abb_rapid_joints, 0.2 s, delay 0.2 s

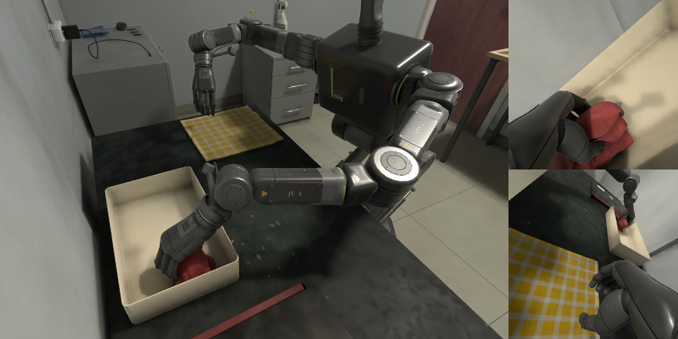R joints 118 90 -96 115 115 -65 -40, 431 -347 105, 0 0 -100, 50 87 0, 45, tips 15 17 124, 21 77 126, 4 77 125, -12 77 122, -27 80 109. L joints 95 19 -77 53 60 -54 25, 777 118 34, 6 -2 -100, -97 23 -7, 30, tips 15 -25 124, 21 -69 125, 4 -70 125, -13 -65 122, -28 -67 109. Torso joints 115. Base. Camera 886 511 592, -47 -62 -62, -80 60 1
T_ROB_R: MoveAbsJ [117.6,90.3,-96.2,114.9,114.6,-65.1,-39.6], vmax, fine, tool0;
T_ROB_R: g_MoveTo 45.1;
T_ROB_R: Set_thumb [15.1,16.8,124.3];
T_ROB_R: Set_index [20.6,77.1,125.6];
T_ROB_R: Set_middle [4.1,76.8,125.4];
T_ROB_R: Set_ring [-12.5,77.1,121.6];
T_ROB_R: Set_little [-27.5,79.6,108.8];
T_ROB_L: MoveAbsJ [95.3,18.7,-76.6,53.4,59.7,-53.7,25.2], vmax, fine, tool0;
T_ROB_L: g_MoveTo 30.1;
T_ROB_L: Set_thumb [15.1,-24.7,123.9];
T_ROB_L: Set_index [21.0,-69.5,125.1];
T_ROB_L: Set_middle [3.9,-70.1,124.6];
T_ROB_L: Set_ring [-12.6,-64.7,121.6];
T_ROB_L: Set_little [-28.1,-67.3,109.3];
Set_torso [114.9];
Set_base [0.0,0.0,0.0];

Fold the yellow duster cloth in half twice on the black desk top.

T_ROB_R: Set_thumb [15.0,17.0,124.3];
T_ROB_R: Set_index [20.7,77.8,125.3];
T_ROB_R: Set_middle [4.4,77.3,125.4];
T_ROB_R: Set_ring [-12.0,77.7,121.7];
T_ROB_R: Set_little [-27.4,79.6,108.8];
T_ROB_L: MoveAbsJ [95.5,18.9,-76.4,53.7,59.8,-54.0,25.3], vmax, fine, tool0;
T_ROB_L: g_MoveTo 71.4;
T_ROB_L: Set_thumb [15.0,0.9,125.1];
T_ROB_L: Set_index [21.0,-95.0,126.3];
T_ROB_L: Set_middle [3.9,-92.7,125.9];
T_ROB_L: Set_ring [-12.6,-92.3,122.9];
T_ROB_L: Set_little [-31.1,-94.7,107.3];
